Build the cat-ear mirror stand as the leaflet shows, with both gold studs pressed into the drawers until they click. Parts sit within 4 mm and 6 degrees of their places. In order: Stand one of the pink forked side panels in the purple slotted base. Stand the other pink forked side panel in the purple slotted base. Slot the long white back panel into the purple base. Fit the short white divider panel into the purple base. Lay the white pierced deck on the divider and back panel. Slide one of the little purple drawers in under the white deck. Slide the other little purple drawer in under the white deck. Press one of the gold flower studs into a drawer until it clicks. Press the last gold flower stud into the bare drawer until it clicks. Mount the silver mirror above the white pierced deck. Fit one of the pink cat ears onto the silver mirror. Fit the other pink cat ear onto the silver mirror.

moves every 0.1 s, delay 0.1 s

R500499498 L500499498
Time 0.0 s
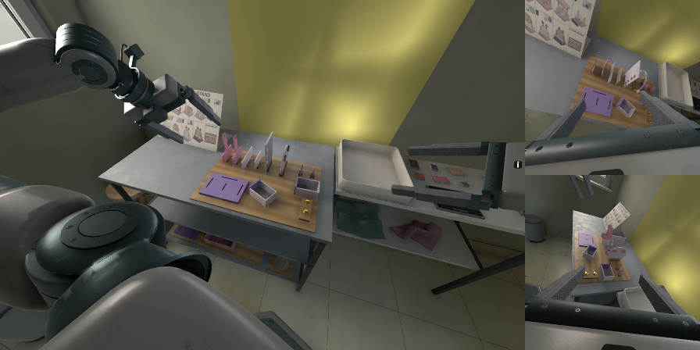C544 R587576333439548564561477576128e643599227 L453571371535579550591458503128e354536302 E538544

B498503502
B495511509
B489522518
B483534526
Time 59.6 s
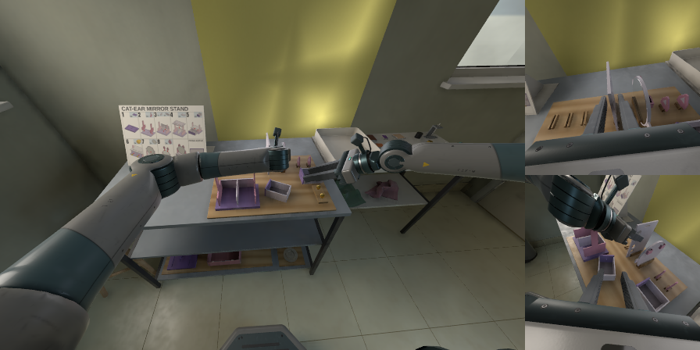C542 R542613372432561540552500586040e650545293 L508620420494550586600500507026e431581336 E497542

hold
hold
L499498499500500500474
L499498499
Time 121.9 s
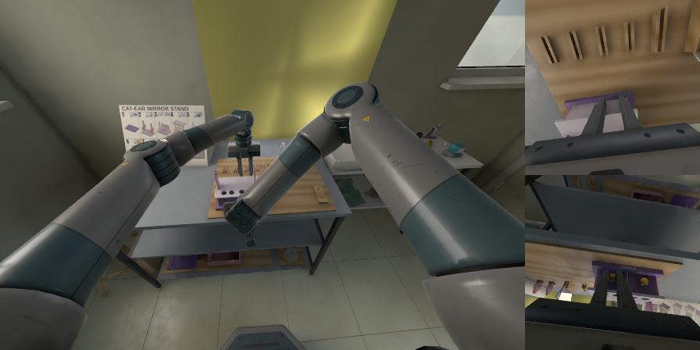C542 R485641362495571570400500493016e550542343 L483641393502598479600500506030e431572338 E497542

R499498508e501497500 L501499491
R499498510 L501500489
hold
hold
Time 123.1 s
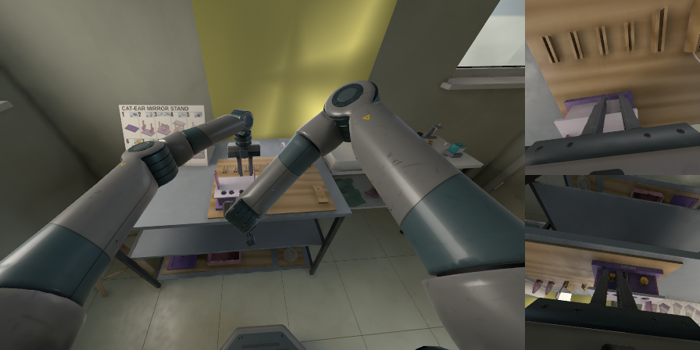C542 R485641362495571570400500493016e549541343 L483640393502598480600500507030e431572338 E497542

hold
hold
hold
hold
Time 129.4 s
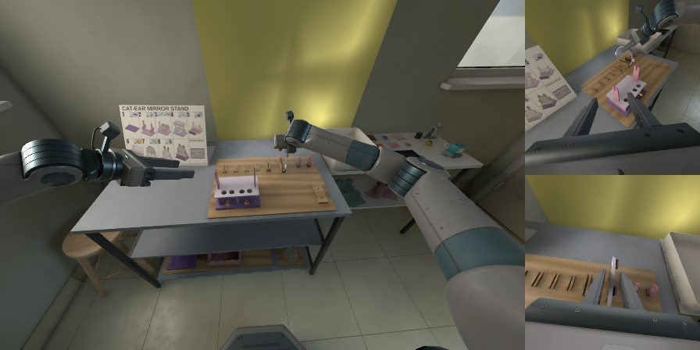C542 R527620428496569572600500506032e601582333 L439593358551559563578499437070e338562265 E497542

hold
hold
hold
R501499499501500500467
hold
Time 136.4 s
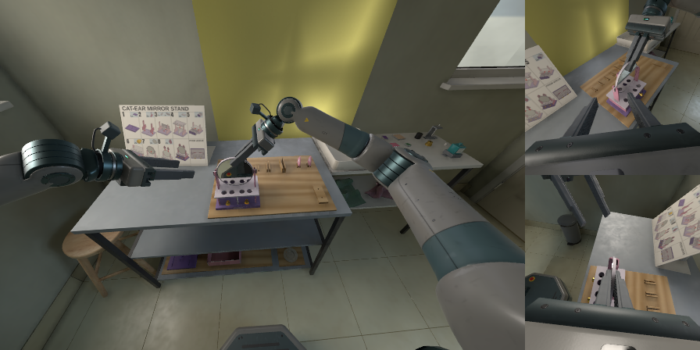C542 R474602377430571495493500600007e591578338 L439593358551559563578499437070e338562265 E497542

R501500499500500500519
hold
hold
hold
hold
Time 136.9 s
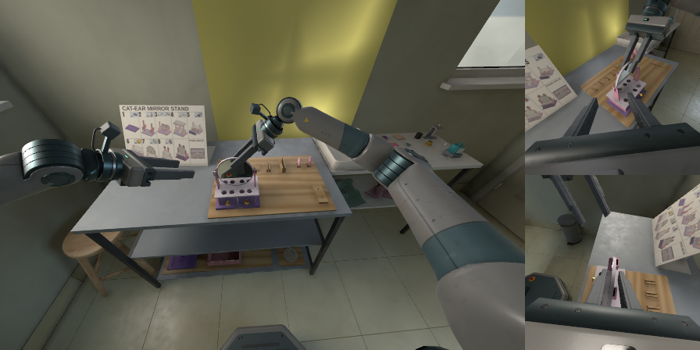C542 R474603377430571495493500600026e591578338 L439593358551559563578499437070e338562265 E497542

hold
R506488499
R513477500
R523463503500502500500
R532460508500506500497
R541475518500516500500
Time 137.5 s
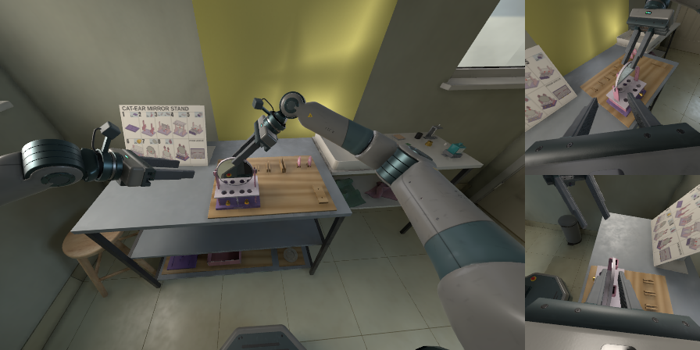C542 R478596377430571496494500600025e595573337 L439593358551559563578499437070e338562265 E497542

R549497528500526500500
R553516535500534500500
R555526538500537501500
R555530539500538501500
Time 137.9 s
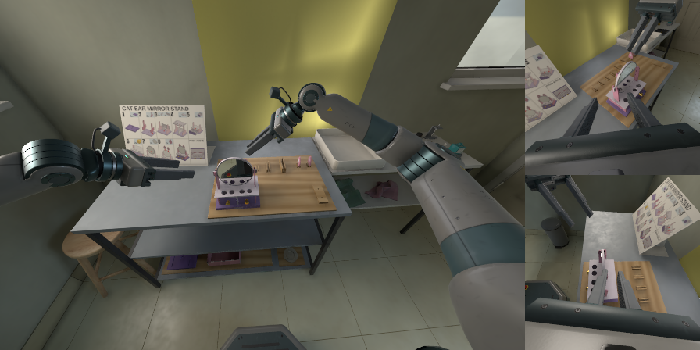C542 R490594385431571512516500599023e605572334 L439593358551559563578499437070e338562265 E497542

R556531539500539501500e534509479
R556532538500539500500
R557532538500539500500
R558532537501539500500
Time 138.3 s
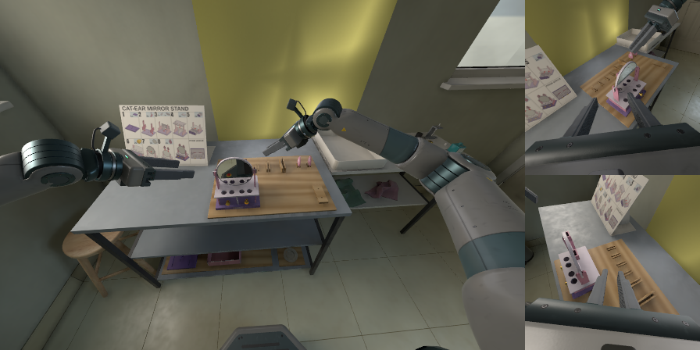C542 R509605399443571542559500580023e618575325 L439593358551559563578499437070e337562265 E497542

R558533537501539500500
R558534536501538500500
R557536534500537500500
R556536532500535500500
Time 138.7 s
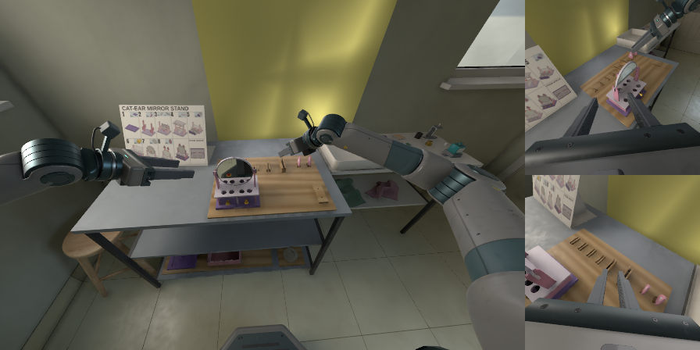C542 R527615410465571561587500550023e621582322 L439592358551559563578499437070e337562265 E497542

R554536529500533500500
R546531523501528500500e493517499
R536525517501522500500
R525517511501515500500
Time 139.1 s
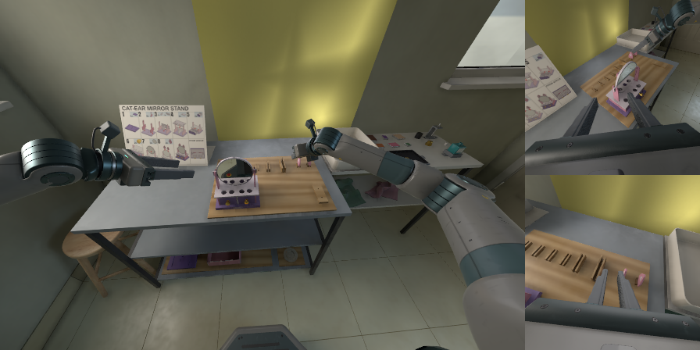C542 R543627419487571569598500518023e619588321 L439593358551559563578499437070e337562265 E497542

R517511507500509500500
R509506503500505500500
hold
hold
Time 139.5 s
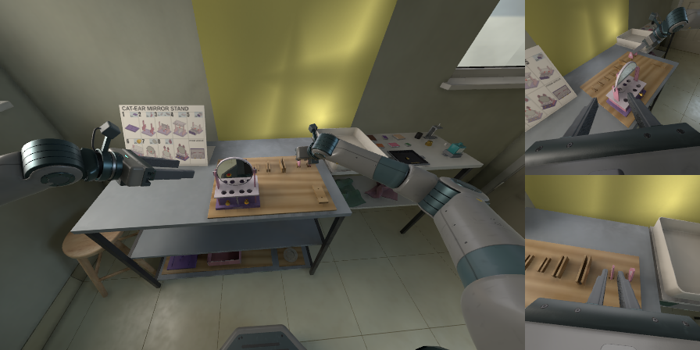C542 R549630422494571570600501507023e619589321 L439593358551559563578499437070e337562265 E497542

hold
hold
hold
hold
R500499499
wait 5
R500506507
R499514514
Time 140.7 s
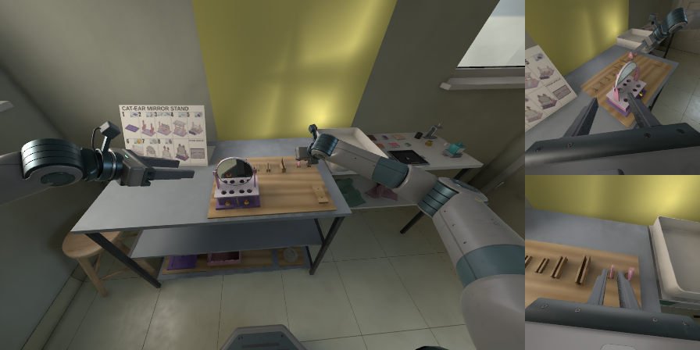C542 R549631422495571570600500507023e618589321 L439593358551559563578499437070e338562265 E497542

R498519519
R498519519
R499515515501500499500
R500510510
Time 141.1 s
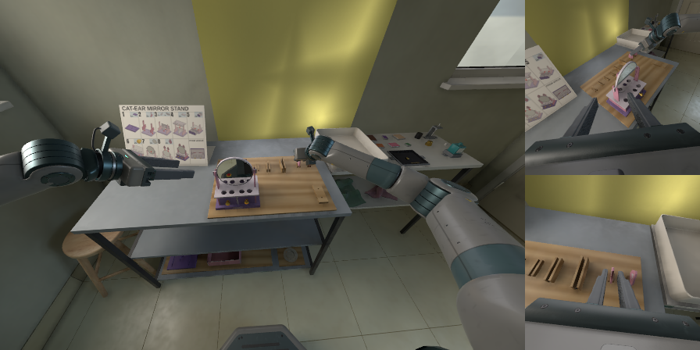C542 R548636428495571570600500507023e614592323 L439593358551559563578499437070e338562265 E497542

R500505505
hold
hold
hold
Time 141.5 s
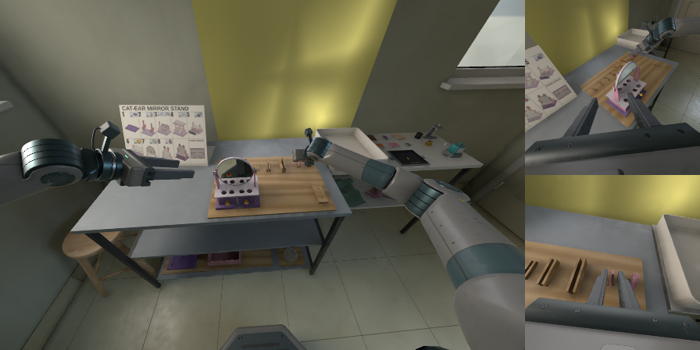C542 R548638430496571571600499507023e613593323 L439593358551559563578499437070e338562265 E497542

R501499500500500501477
hold
R501499499
R501499499500500500500
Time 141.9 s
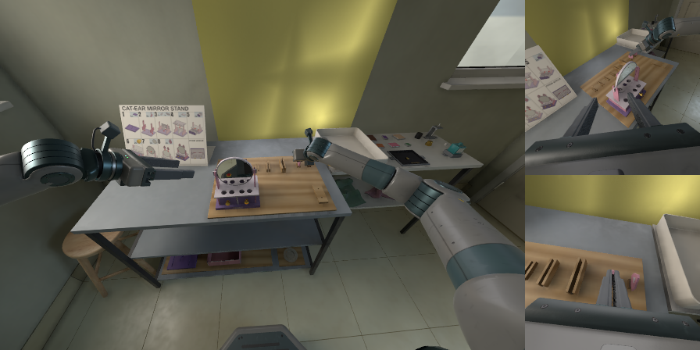C542 R548638430495571571600500507004e613593323 L439593358551559563578499437070e338562265 E497542

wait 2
R500487499
R498473498500499500500
R491457495500495500500
R481447490500490500500
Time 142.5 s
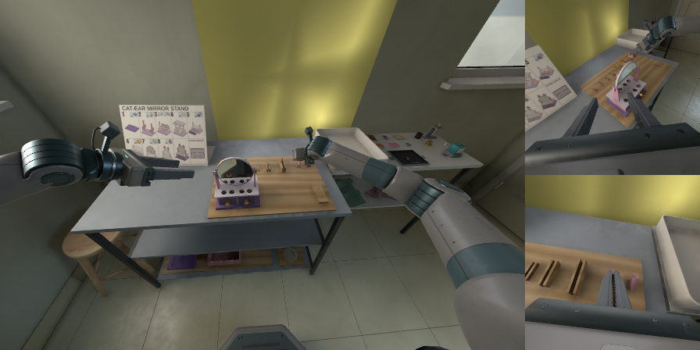C542 R548634430495571571600500507004e614590324 L439593358551559563578499437070e337562265 E497542

R466447484500482500500e504472507
R453451478500475500500
R444458473499470501500
R439462470499468501500
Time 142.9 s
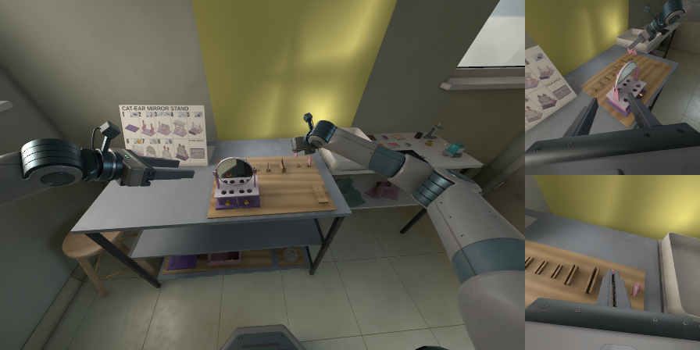C542 R537619425482571568596500526004e615582326 L439593358551559563578499437070e338562265 E497542

R437464468499466501500
R436465467499466501500
R437465466499466501500
R437465466500466501500
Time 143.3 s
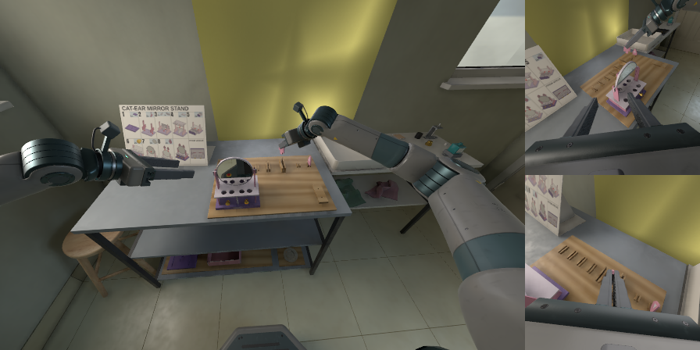C542 R517608416459571557581501559004e612576329 L439593358551559563578499437070e338562265 E497542

R438465465500466501500
R438465465500466501500
R439465464499466501500
R440466464499466501500
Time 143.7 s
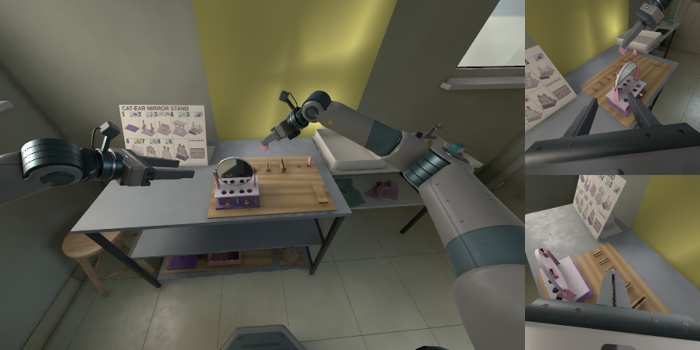C542 R497597406441571538555501584004e603571334 L439593358551559563578499437070e338562265 E497542

R442470463499467501500
R445475461500468501500
R450483460500470501500
R455491459500473501500
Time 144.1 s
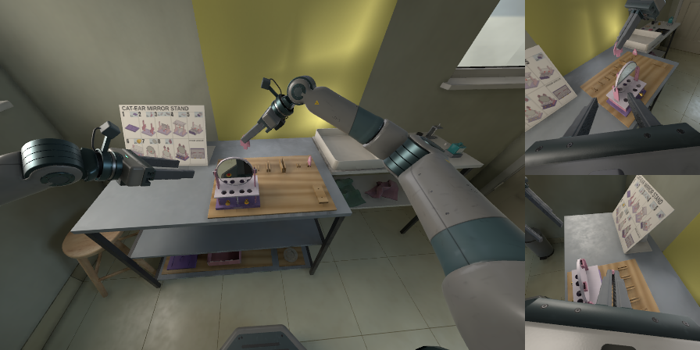C542 R479588394431571514522502598004e590568340 L439593358551559563578499437070e338562265 E497542

R463499461500478501500
R471504466500483501500
R480506474500488501500
R488505482499492500500
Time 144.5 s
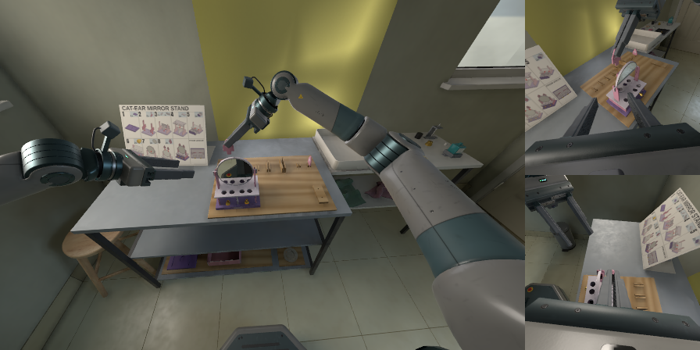C542 R467588383429571497498502600004e582570342 L440593358551559563578499437070e338562265 E497542

R494503489
R498501494500498500500
hold
hold
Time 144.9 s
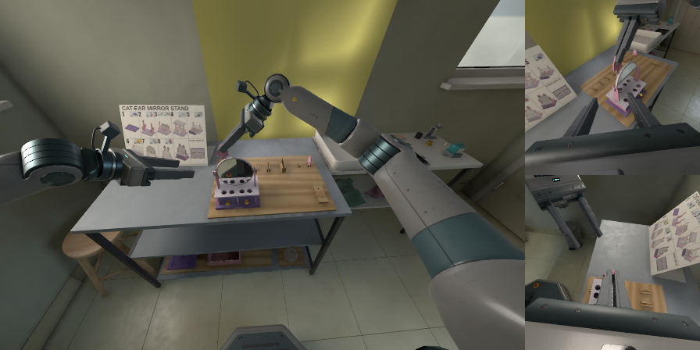C542 R464589380430571493493503600004e580570342 L440593358551559563578499437070e338562265 E497542

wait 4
R502498499
hold
hold
hold
R501499499
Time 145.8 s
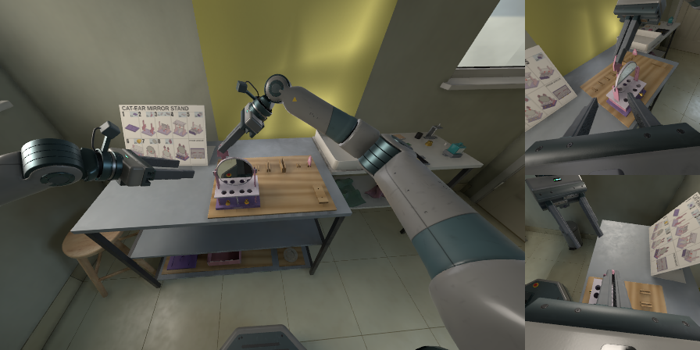C542 R465589380430571493493503600004e580570342 L440593358551559563578499437070e338562265 E497542

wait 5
R501499498
R501500496
R501500494
R502501493501500500500
hold
hold
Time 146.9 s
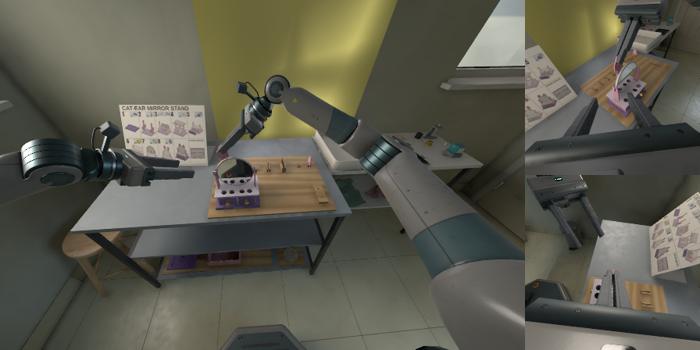C542 R465590378430571493493502600004e581571342 L440593358551559563578499437070e338562265 E497542

R501502499
R501504499
R501505499
R501505499
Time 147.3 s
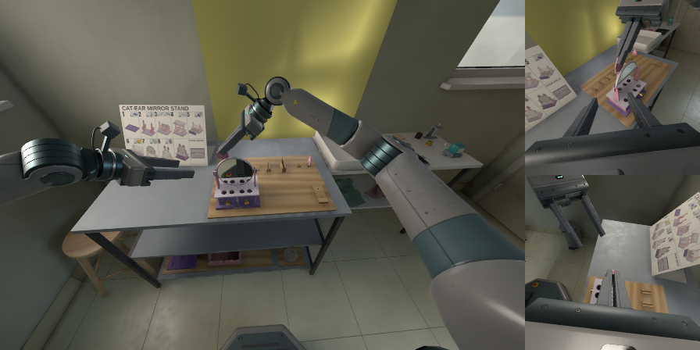C542 R465591378430571494493502600004e581571342 L440593358551559563578499437070e338562265 E497542

R501505499
R501506499
R501506499
R501505499
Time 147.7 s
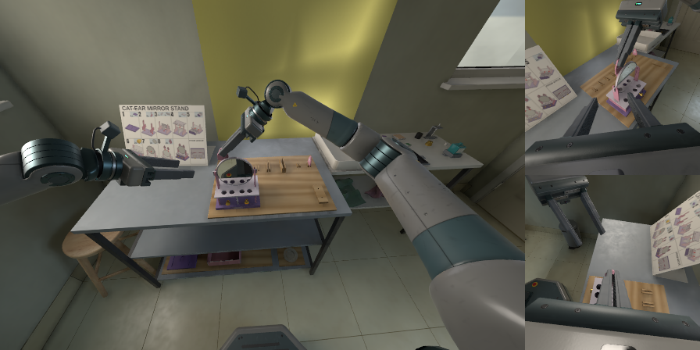C542 R465593378430571494493502600004e582573341 L440593358551559563578499437070e338562265 E497542

hold
hold
R501500499500500500520
hold
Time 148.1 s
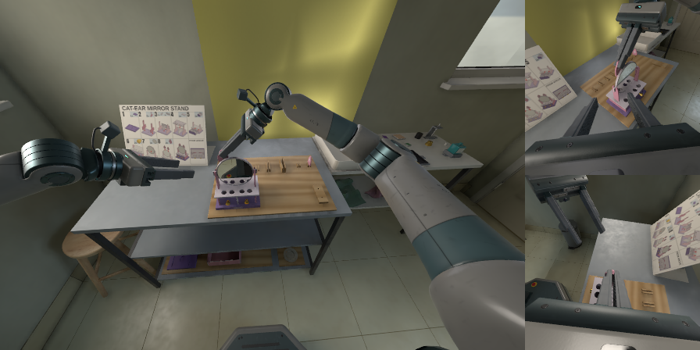C542 R465594378429571494493502600004e582573341 L440593358551559563578499437070e338562265 E497542

R501500499
hold
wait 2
R509489499
R519480501
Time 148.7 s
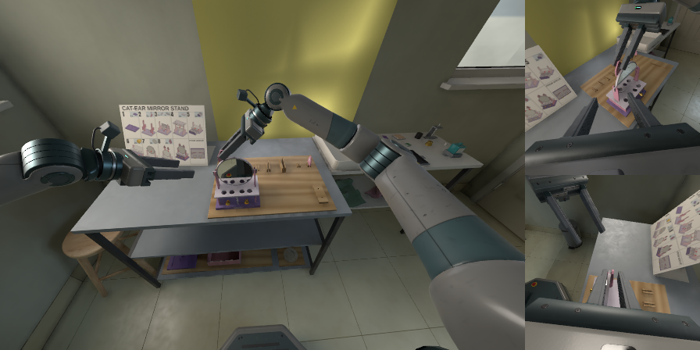C542 R465594378430571494493502600024e582573341 L440593358551559563578499437070e338562265 E497542

R534470504500503500500
R546470509500507500500
R554484517500515500500
R558504524500523500500
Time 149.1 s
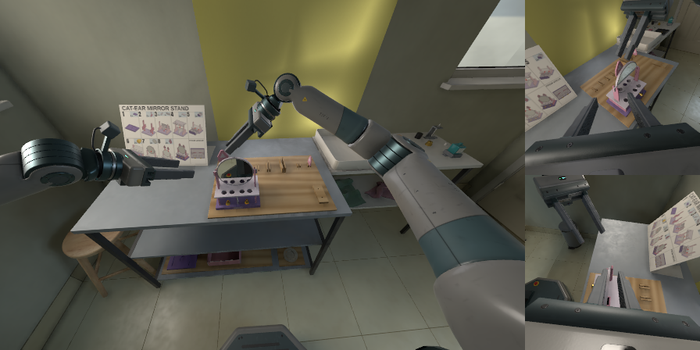C542 R475586380429571497497502600024e592569339 L440593358551559563578499437070e338562265 E497542

R560521530500529500500e555507478
R561530532500532500500
R561532533501533500500
R561533533501533500500
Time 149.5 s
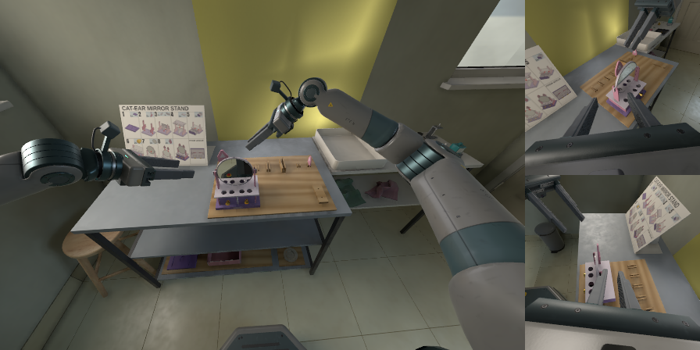C542 R493592389432571518528502596024e608571332 L439592358551559563578499437070e338562265 E497542

R562534533501533500500
R563534533500533500500
R563534532500533499500
R564534532500534499500
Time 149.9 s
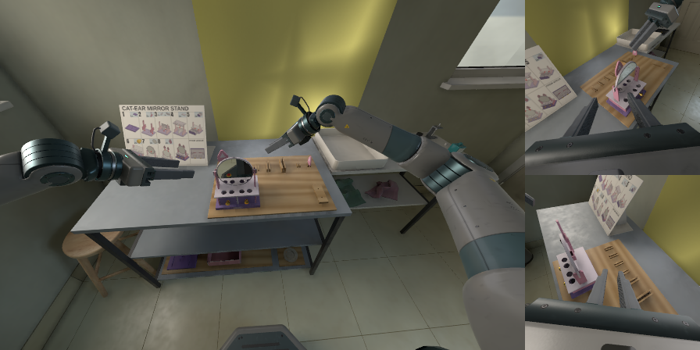C542 R512603400443571541560502580024e620576324 L439592358551559563578499437070e337562265 E497542

R564534532501534499500
R564533531501533500500
R565533530501533500500
R565534529501532499500
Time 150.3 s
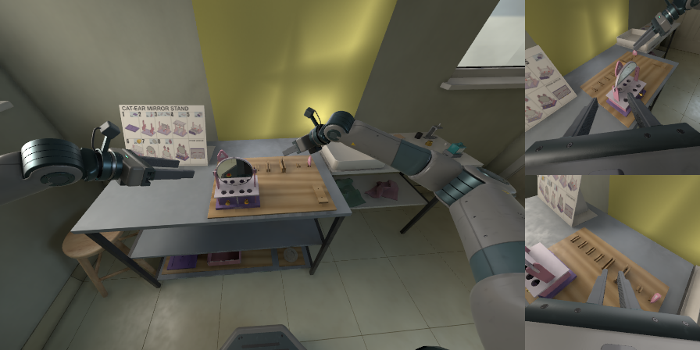C542 R532614410462571559584501554024e625581319 L439592358551559563578499437070e337562265 E497542

R565533528501531499500e504517491
R562532526501530499500e501515494
R554528521501525499500e500511496
R544522517501520499500e498510498
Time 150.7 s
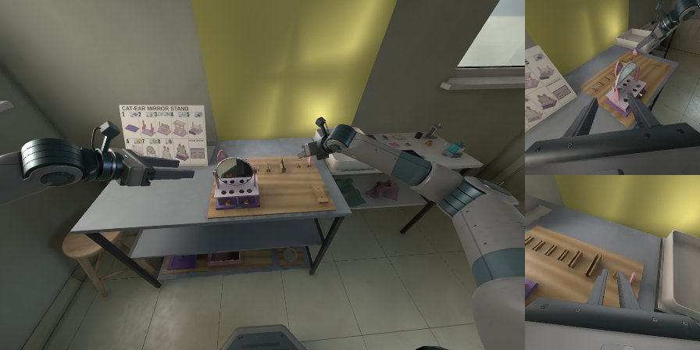C542 R552625419483571568597500523024e626586316 L439593359551559563578499437070e337562265 E497542

R531515511501514500500
R520510507500509500500
R511504503500505500500
R505502501
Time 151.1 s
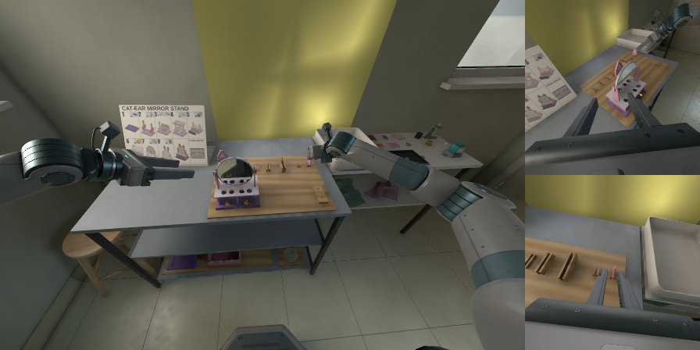C542 R562630423494571570600500508024e626588315 L439593358551559563578499437070e337562265 E497542

hold
hold
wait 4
R499499499
hold
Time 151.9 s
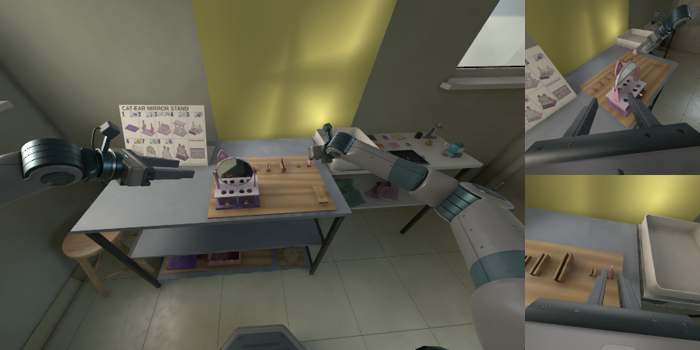C542 R563630423495571570600500507024e626588316 L439592358551559563578499437070e337562265 E497542

hold
hold
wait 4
R500506506
R500514513
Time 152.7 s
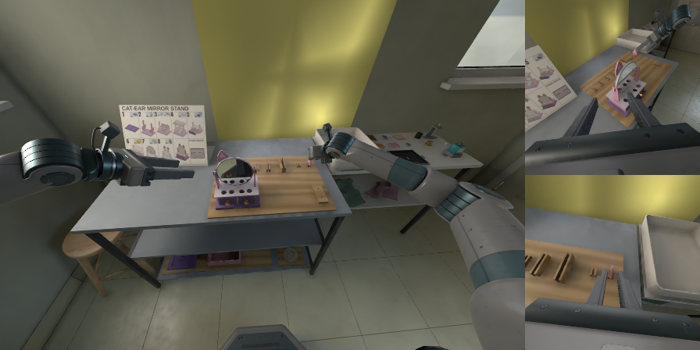C542 R562631423495571570600500507024e626588316 L439592359551559563578499437070e337562265 E497542

R499519518501500500500
R499520519
R499515515
R499510510
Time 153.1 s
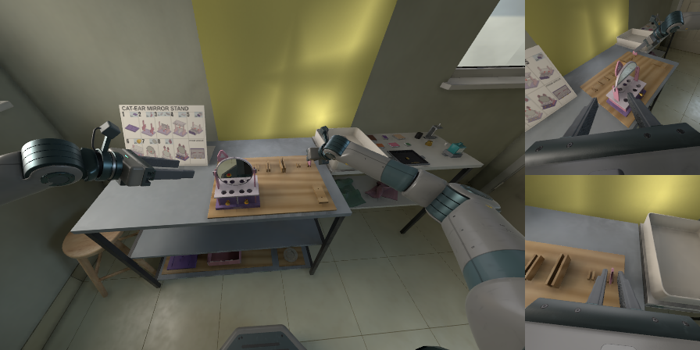C542 R562637429495571571600500507024e622591318 L439593358551559563578499437070e337562265 E497542

R500505505
hold
hold
hold
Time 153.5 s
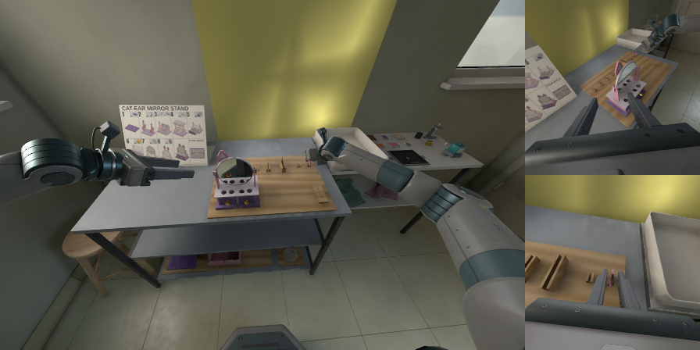C542 R562638431495570571600500507024e621592318 L439592358551559563578499437070e337562265 E497542

R501499499500500500476
hold
hold
hold
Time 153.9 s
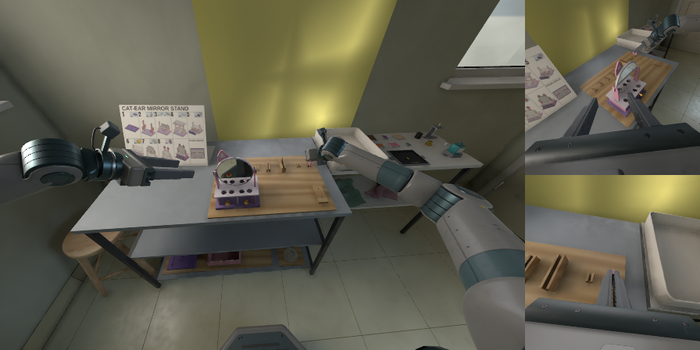C542 R562638431495571571600500507004e621592318 L439593358551559563578499437070e338562265 E497542

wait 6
R501487499
R500474499
R493457496500496500500
R483447491500490500500
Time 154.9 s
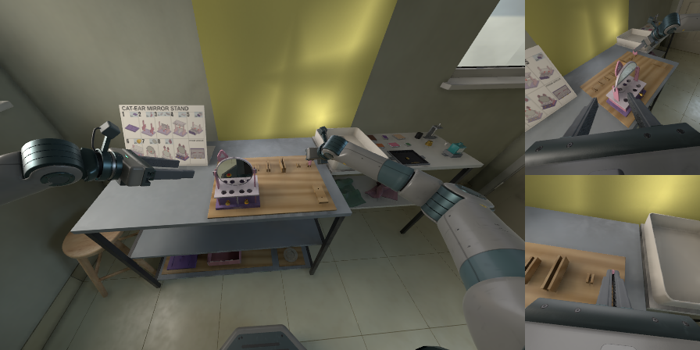C542 R562634430495570571600500507004e621589319 L439593358551559563578499437070e337562265 E497542

R468447484500482500500e507473504
R456451478500476501500
R447458473500471501500
R442462469499467501500
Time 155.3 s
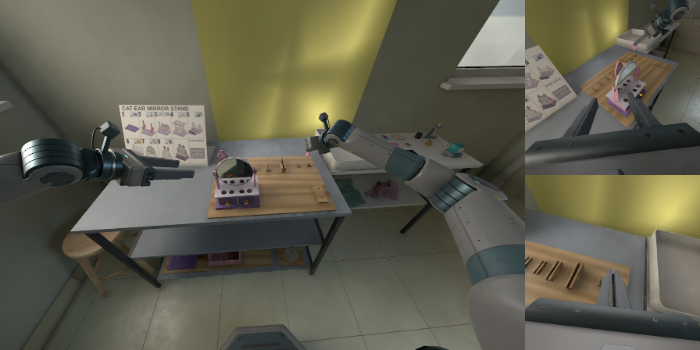C542 R554620427485570569598500522004e623583320 L439593358551559563578499437070e337562265 E497542

R440464468499466501500
R439464467499465501500
R438465466500465501500
R439464465500465501500
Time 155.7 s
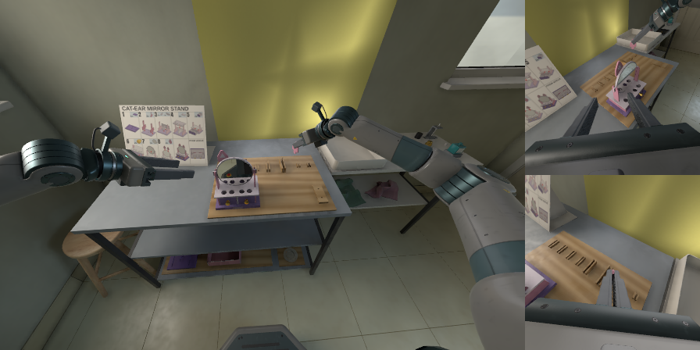C542 R533608417459571557581501558004e622577322 L439593358551559563578499437070e337562265 E497542

R440465465500465501500
R441464465500465501500
R441465464500466500500
R442466464500466500500
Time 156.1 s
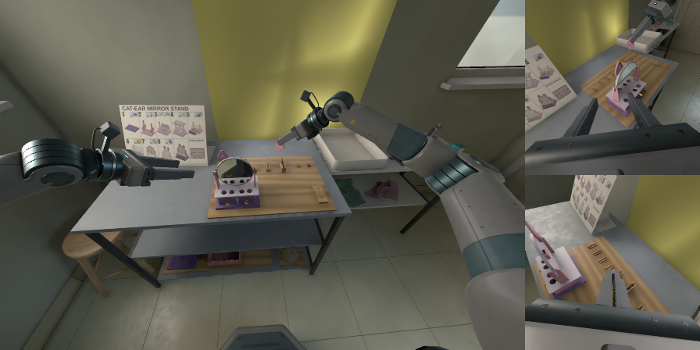C542 R514597406440571538554501584004e615572328 L439593358551559563578499437070e337562265 E497542

R444470462499467500500
R447475461499468501500
R452484459499470501500
R457492459500473501500
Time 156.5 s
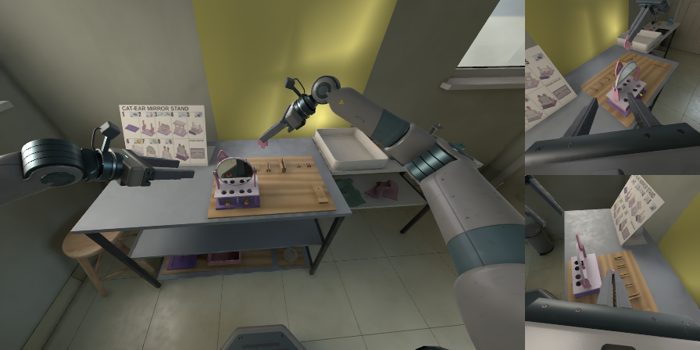C542 R496588395431571514522502598004e603569335 L439593358551559563578499437070e338562265 E497542

R465499462500478501500
R473504467500483500500
R482506475500489500500
R488505483500493500500
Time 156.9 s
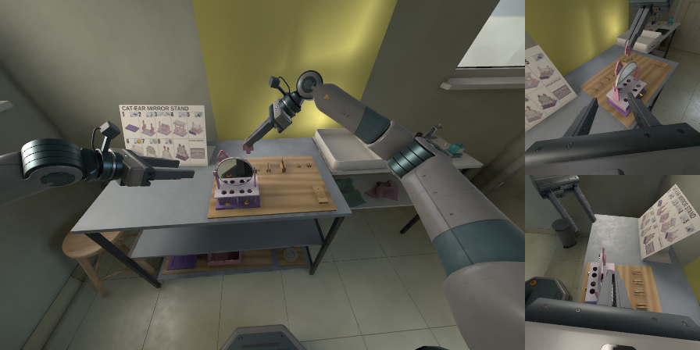C542 R485588384429571497498502600004e596571338 L439593358551559563578499437070e338562265 E497542

R494503490
hold
hold
hold
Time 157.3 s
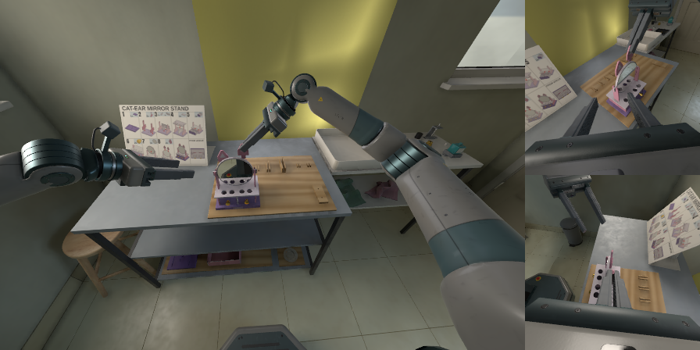C542 R482589381430571494494502600004e595571338 L439593358551559563578499437070e338562265 E497542

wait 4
R502500498500499501500
R502500496
R503501494500498501500
hold
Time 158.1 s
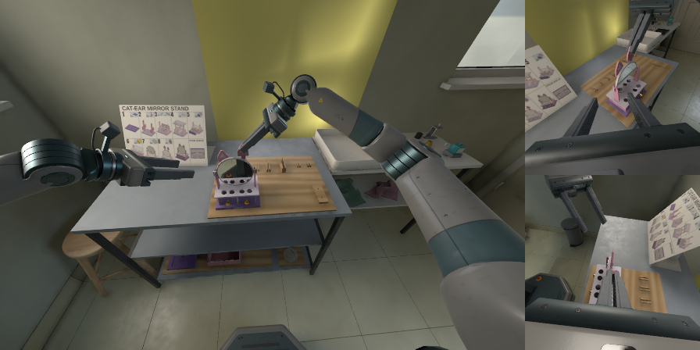C542 R483590380429570493493502600004e595572338 L439593358551559563578499437070e338562265 E497542

hold
R501502498
R501503499
R501505499
